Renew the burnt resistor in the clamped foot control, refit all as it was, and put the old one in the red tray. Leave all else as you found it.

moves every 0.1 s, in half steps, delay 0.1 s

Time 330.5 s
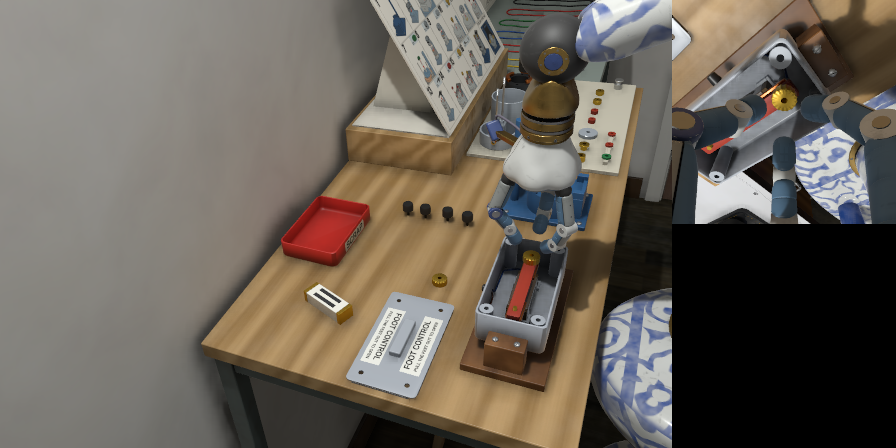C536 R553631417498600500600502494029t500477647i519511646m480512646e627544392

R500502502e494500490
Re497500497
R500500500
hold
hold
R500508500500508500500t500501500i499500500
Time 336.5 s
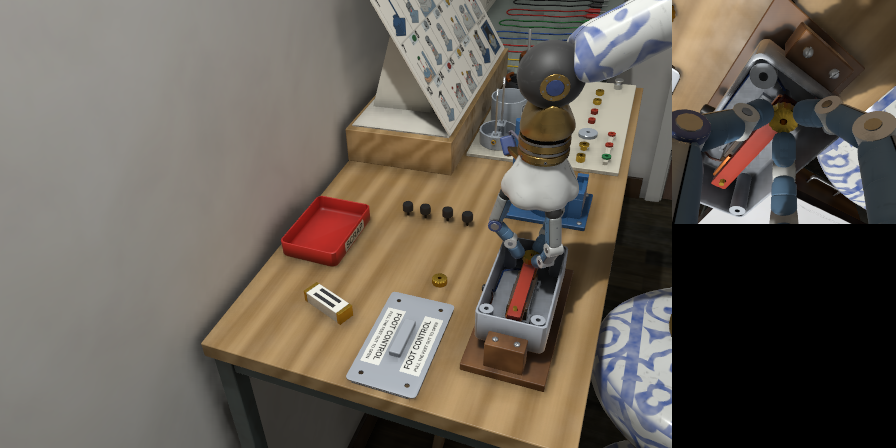C536 R553638417499600500594501465018t500483646i514508645m485509645e627544404

R498494500500592500500
R500494500500606500500
R500496500500612500500m500499499
R500498500500612500500t500499500i501501500m499500500
R500500500500612500500t500498501i502501501m498501501
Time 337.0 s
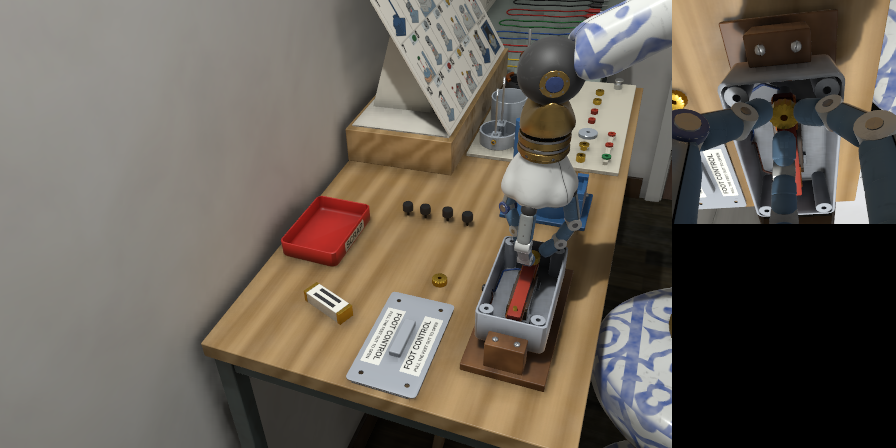C536 R553637417499600500528501404018t500482646i515508645m485508645e627544402

R500500500500612502500i502502501
R500500500500612502500m498501501
R500500500498612500500
R500500500498612500500m499501500
R500500500500614500500
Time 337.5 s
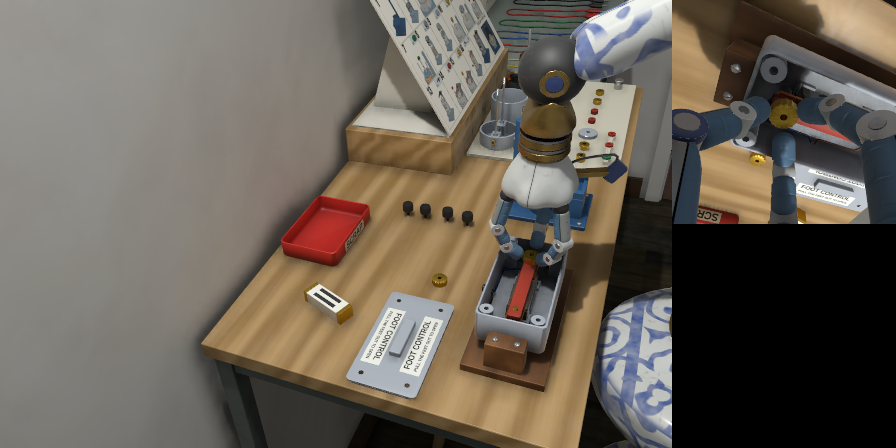C536 R553637417499600500429499429023t500480646i517510646m483509646e626544400

R500500500500612500500
R500500500500610500500
R500500500500612502500
R500500500500612502500
R500500500498612500500
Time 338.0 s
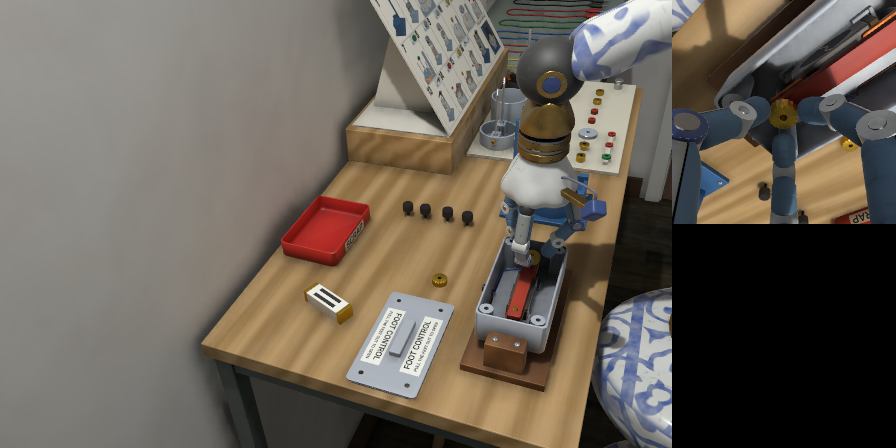C536 R553637417499600501404499529023t500480646i517510646m483510646e626544398

R500500500498612500500
R500498500500612500500
R502498500500612500500
R500500500500612502500
R500500500500612502500
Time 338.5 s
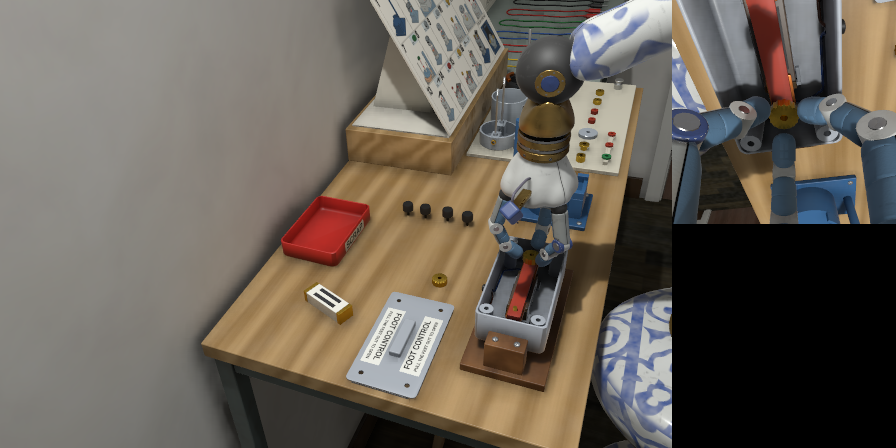C536 R553637417499600500479500598023t500480646i517510646m483510646e625544396

R500500500500612500500
R500500500500614500500
R500500500500612500500
R502500500500612500500
R500500500500612500500
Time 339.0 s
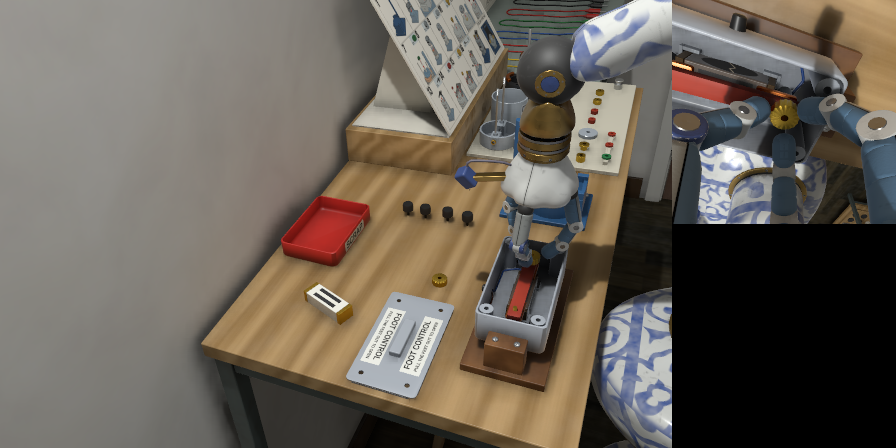C536 R553637417499600500576501565023t500480646i517510646m483510646e624544393

R500502500500612500500
R500506500500598500500
R500508500500578500500
R500504500500546500500
Ri501500501
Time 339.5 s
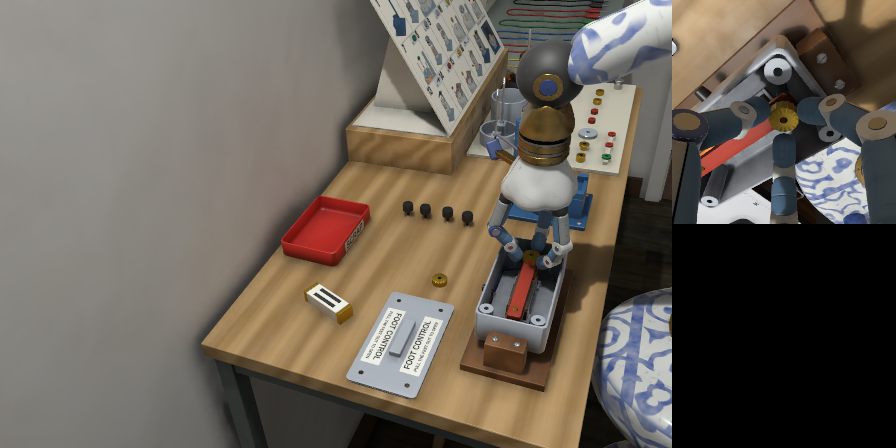C536 R553639417499600500598501482023t500480646i516510646m483510646e623544392

Ri502501501
hold
Rt500503500i499499501m502499500
Rt500505500i497498500m504498500
Ri496498500
Rt500499500i500499500m504498500
